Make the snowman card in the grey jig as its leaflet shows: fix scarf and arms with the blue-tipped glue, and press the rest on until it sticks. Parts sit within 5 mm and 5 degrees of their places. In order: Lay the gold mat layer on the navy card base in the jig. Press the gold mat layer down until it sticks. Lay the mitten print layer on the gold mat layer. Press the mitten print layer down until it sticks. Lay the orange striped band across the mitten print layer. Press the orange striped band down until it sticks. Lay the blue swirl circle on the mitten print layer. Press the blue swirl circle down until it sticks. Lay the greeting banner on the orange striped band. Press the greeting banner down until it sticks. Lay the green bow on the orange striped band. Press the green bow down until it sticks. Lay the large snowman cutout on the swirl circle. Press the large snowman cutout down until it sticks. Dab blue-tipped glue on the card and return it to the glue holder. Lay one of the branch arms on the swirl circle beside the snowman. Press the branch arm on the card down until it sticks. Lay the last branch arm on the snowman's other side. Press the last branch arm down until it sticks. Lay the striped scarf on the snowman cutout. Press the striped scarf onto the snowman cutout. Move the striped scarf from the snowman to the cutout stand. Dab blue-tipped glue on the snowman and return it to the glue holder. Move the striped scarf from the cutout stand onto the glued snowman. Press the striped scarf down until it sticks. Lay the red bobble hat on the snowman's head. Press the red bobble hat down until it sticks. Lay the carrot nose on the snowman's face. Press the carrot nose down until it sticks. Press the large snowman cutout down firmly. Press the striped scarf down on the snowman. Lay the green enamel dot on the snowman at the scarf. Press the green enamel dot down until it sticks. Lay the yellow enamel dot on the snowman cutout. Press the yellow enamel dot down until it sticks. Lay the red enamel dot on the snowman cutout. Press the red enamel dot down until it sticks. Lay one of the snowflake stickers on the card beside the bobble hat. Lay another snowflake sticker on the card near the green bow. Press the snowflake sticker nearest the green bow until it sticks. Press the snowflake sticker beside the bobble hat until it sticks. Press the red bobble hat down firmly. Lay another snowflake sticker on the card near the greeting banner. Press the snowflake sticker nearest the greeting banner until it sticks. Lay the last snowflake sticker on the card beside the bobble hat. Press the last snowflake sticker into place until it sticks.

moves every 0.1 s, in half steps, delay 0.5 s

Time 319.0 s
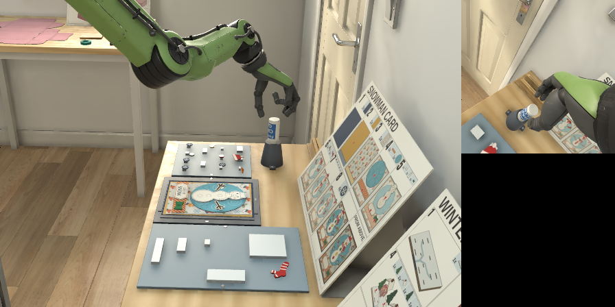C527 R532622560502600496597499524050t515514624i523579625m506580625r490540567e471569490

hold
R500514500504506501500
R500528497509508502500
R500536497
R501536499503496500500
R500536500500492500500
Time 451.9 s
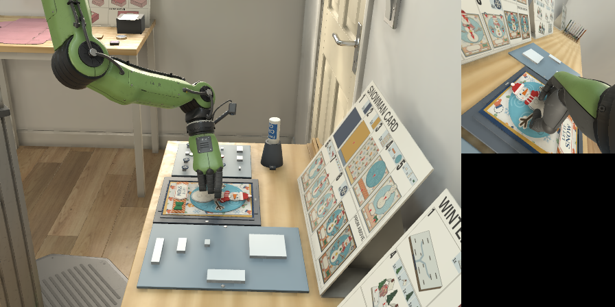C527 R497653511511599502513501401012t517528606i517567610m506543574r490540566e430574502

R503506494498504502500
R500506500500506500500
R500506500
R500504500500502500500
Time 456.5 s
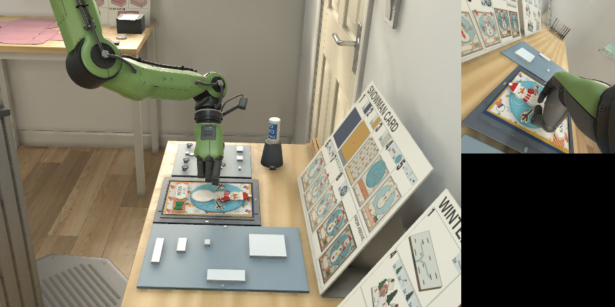C527 R496649518504600497494497400002t518534605i518559606m507543573r490540565e434577510

R486506561497528506500
R491504539498518504500
R496502518
hold
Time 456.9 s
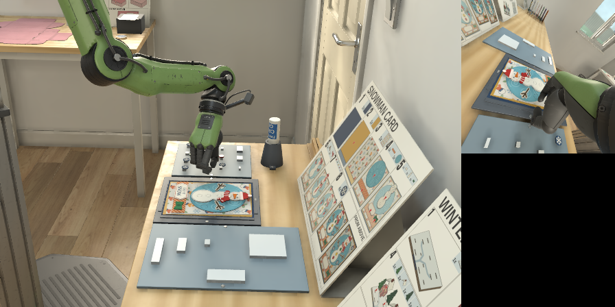C527 R492650532501600496466497406005t518532606i518561607m506544574r490540566e438581523

hold
hold
hold
hold
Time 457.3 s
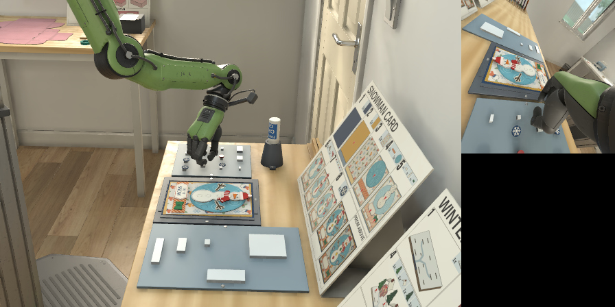C527 R490651543497600495450494413005t518532606i518561607m506544574r490540566e442582536

R500502500
hold
hold
hold
B499500502
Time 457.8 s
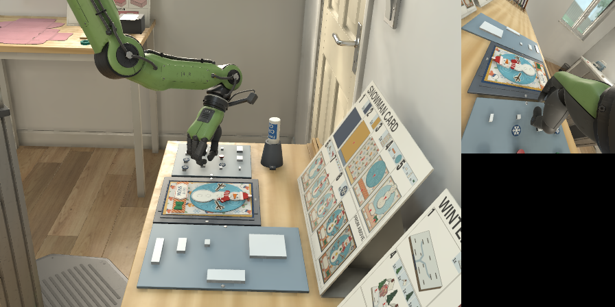C527 R490651543497600495450494413005t518532606i518561607m506544574r490540566e442582536

B495500512
B487500529
R498498502500500500500 B480499548
B474499561
R498498502 B471498568
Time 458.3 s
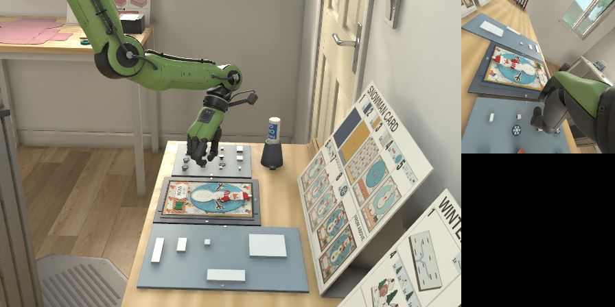C527 R490651543497600495450494413005t518532606i518561607m506544574r490540566e442582536

B471498568
B473498563
B478499550
B485499534
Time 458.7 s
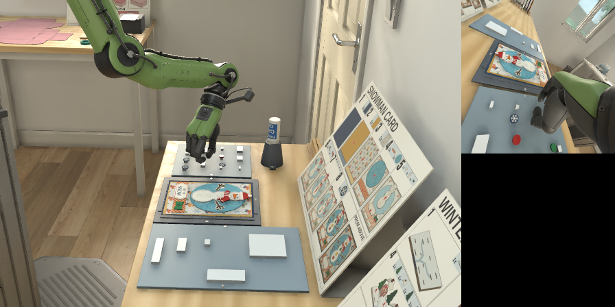C527 R488651549497600495457494410005t518532606i518561607m506544574r490540566e440582539

B493500516
R502502501
hold
hold
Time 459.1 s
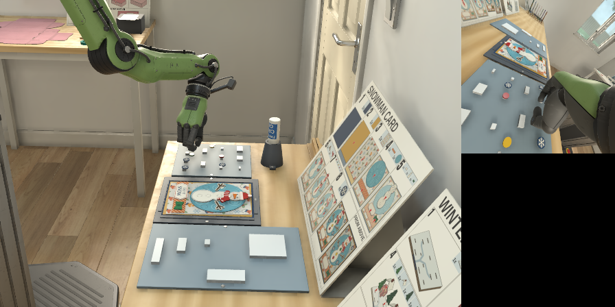C527 R481651564498600495475494403005t518532606i518561607m506544574r490540566e436582545

hold
hold
hold
hold
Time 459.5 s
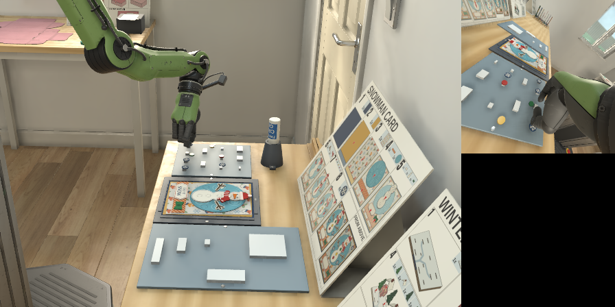C527 R478651568499600494481494402005t518532606i518561607m506544574r490540566e435582547

hold
hold
hold
hold
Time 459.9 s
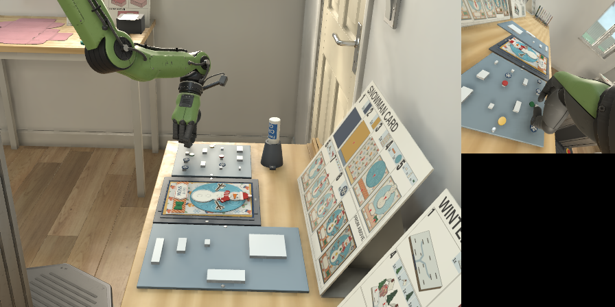C527 R478651568499600494481494402005t518532606i518561607m506544574r490540566e435582547

R503512490
R504522482
R504526482
R503522490
R502518496
